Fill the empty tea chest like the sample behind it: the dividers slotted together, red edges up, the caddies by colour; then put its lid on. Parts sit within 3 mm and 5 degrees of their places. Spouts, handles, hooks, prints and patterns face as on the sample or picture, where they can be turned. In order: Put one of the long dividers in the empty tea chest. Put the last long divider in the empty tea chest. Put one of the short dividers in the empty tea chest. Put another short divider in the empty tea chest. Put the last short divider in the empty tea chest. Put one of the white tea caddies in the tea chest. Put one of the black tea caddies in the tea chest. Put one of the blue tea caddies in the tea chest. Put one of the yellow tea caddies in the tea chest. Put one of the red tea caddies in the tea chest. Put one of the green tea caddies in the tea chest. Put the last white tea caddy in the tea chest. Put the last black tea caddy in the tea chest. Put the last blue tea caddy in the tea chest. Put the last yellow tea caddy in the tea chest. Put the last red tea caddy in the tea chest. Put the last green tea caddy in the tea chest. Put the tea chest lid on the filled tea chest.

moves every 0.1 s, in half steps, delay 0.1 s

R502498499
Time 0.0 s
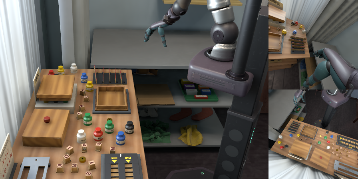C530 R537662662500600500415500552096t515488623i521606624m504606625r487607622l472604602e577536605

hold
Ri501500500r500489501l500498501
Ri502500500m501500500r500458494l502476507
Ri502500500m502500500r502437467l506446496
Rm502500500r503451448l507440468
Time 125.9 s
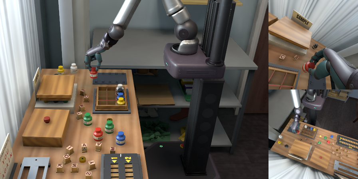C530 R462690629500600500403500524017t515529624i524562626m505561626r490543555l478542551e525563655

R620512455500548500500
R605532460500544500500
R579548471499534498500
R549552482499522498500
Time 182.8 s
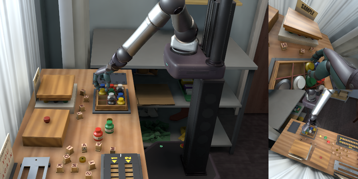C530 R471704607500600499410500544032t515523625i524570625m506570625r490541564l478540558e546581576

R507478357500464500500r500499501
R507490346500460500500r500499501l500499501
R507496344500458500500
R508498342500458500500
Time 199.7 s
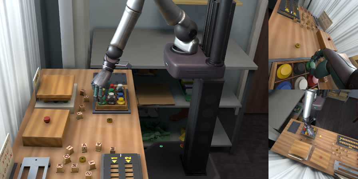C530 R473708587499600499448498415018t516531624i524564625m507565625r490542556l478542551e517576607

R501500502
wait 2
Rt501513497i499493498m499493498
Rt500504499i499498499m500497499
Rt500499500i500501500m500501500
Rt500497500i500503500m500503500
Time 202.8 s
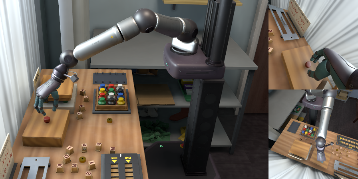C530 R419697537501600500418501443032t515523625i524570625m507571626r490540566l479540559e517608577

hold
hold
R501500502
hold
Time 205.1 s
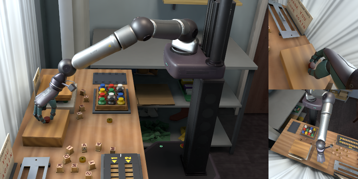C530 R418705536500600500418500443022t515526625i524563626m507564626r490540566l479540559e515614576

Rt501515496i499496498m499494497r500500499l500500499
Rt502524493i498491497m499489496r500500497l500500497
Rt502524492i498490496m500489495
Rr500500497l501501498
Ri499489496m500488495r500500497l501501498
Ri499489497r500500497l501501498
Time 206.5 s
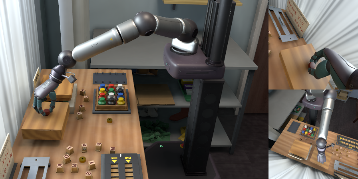C530 R419690537500600500418500443018t516530624i524563625m507564625r490541557l478541552e520603577

R557388559t503530488i497485495m499484493r499502499
R573406575
R583424587500498500500
R591444595
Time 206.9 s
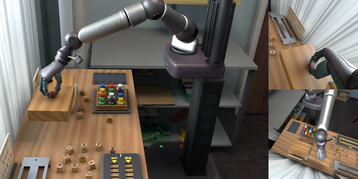C530 R427674546500600500418500442018t515530624i524562625m507563626r490543556l478542551e529585582

R595460600499496498500
R599476600
R599486605e548414579
R601492604500498500500
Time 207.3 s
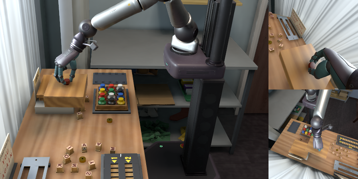C530 R441668560500600500419499441018t515530624i524562625m507563626r490543556l478542551e538570592

R601496604
R601498604500498500500
R601500604
R601500604501496497500
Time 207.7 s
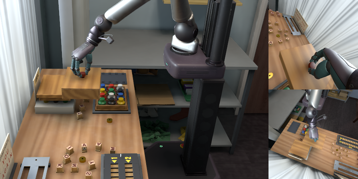C530 R456667576499600499419499441018t515530624i524562625m507563626r490543556l478542551e545559606

R601504604
R598514603
R594532598500498500500
R585558588500498500500
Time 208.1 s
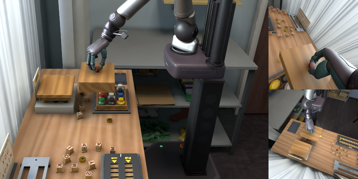C530 R470668592500600500420500440018t515530624i524562625m507563626r490543556l478542551e552553618

R573582575
R554600556
R536606539502498499500e415546439
R520592523
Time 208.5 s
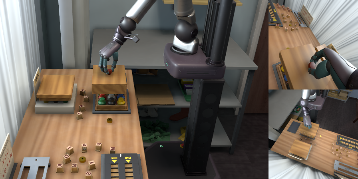C530 R481681603500600499421500439018t515530624i524562625m507563626r490543556l478542551e545555616

R509568514
R504540507
hold
hold
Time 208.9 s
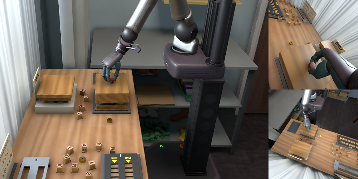C530 R483691605500600500421500438018t515530624i524562625m507563626r490543556l478542551e537561609

hold
hold
R501498502i498485494l501498502
hold
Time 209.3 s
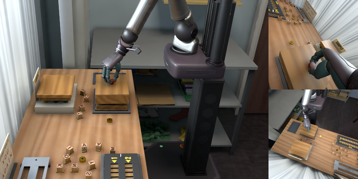C530 R483692605500600500421500438018t515530624i524562625m507563626r490543556l478542551e536561609

Rl501498502
Rl502498502
Ri497486495
hold
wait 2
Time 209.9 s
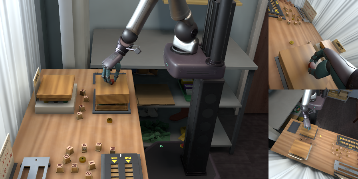C530 R482692605500600500421500438017t515530624i525562625m507563626r490543556l480538554e536561609

hold
R503500503
R503504503501502502500
R503508503501504502500
R503510503501506502500
R503510503
R503512503
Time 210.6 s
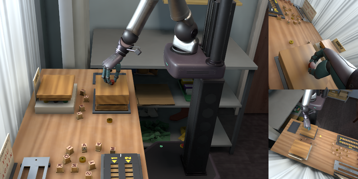C530 R483693605500600500420500440017t515530624i525562625m507563626r490543556l480538554e535562607

R503512503
R503512501
R501512502
R501514502
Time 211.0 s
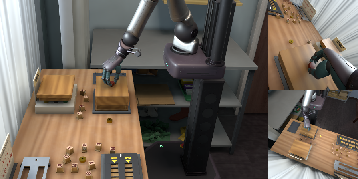C530 R483696605499600501419500441017t515530624i525562625m507563626r490543556l480538554e534564605

R501514502
R503514501
R503514501
R503514501
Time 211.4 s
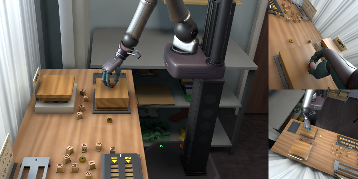C530 R483698605499600501420500441017t515530624i525562625m507563626r490543556l480538554e531566603

R503514501
R503514501
R501514504
hold
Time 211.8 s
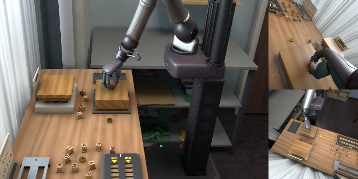C530 R483700605499600501420500441017t515530624i525562625m507563626r490543556l480538554e529568602

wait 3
R503504501t501516495i498493498m499492497l500499500
Rt501500500i500499500m500499500l500500501
Rt500498500i500502500m500502500l500501500
R505504503500500500500t500497500i500504500m500504500l501501500
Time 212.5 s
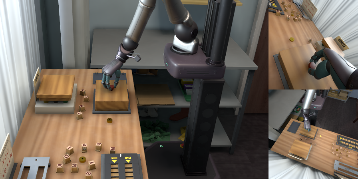C530 R482701605499600500419500441021t515527625i525563625m507564626r490543556l479538554e529569601

Rt500491500i500511500m500510500r500499502l501500501
Rt500478499i500522500m500523499r500500504l500500502
Rt500478500i499522500m500522500r500499504
Rt500486500m499514500r501497504l500500502
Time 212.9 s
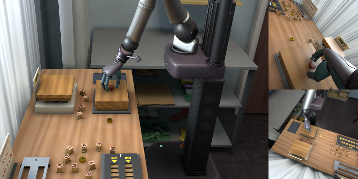C530 R483702605499600500419500441061t515509624i524584626m507585625r490543559l479539556e529569601

R501498502m499504500r500497504
Rr500499505l501500502
R501488502
R501474504r500500502l500500502
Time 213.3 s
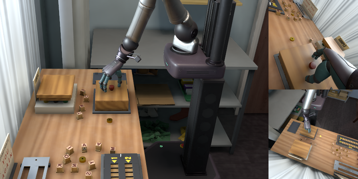C530 R483701605499600501419500441070t515504625i524589625m506589625r490540565l479539558e529569601

R503444503r500500501
R503412503
R503390501e602416589
R503382501e611422597
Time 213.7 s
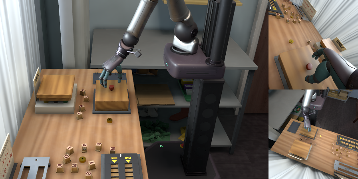C530 R483691605499600500420499441070t515504625i524589625m506589625r490540566l478538559e538560610

R501396504
R501418504
R499444504
hold
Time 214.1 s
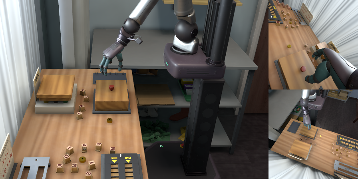C530 R483677605499600500419499441070t515504625i524589625m506589625r490540566l478538559e551552622

hold
hold
hold
hold
